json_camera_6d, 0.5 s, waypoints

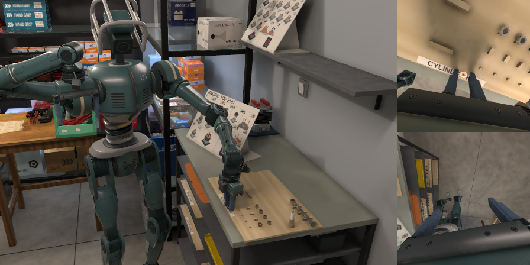R -394 -51 1179, -1 92 40, -82 22 -53, 110. L 121 288 1413, -2 92 39, 45 36 -82, 25. Base. Camera 842, 1 -92 -40
{"right": {"position": [-0.394, -0.051, 1.179], "rotation": [0.578, 0.330, -0.746, -0.816, 0.220, -0.534], "gripper": 0.110}, "left": {"position": [0.121, 0.288, 1.413], "rotation": [0.894, -0.163, 0.416, 0.447, 0.359, -0.820], "gripper": 0.025}, "base": [0.000, 0.000, 0.000]}

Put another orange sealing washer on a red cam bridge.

{"right": {"position": [-0.394, -0.051, 1.179], "rotation": [0.578, 0.330, -0.746, -0.816, 0.220, -0.534], "gripper": 0.110}, "left": {"position": [0.121, 0.289, 1.414], "rotation": [0.895, -0.163, 0.416, 0.446, 0.358, -0.820], "gripper": 0.011}, "base": [0.000, 0.000, 0.000]}
